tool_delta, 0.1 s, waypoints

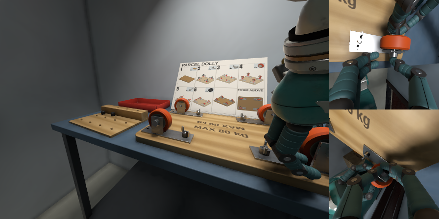R 269 100 188, -45 79 -41, 87 50 1, 2, tips 0 -11 145, 12 0 144, -12 16 147. L 221 107 128, 48 87 15, 84 -39 -37, 22, tips 0 20 145, 12 -19 146, -12 -19 147. Base. Camera 158, 0 25 97, 100 0 0

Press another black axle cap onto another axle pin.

R499500501500500500498t500508496i500498499m500489496 L501500500500499499499t500499501i500501500m500500500 B500499500
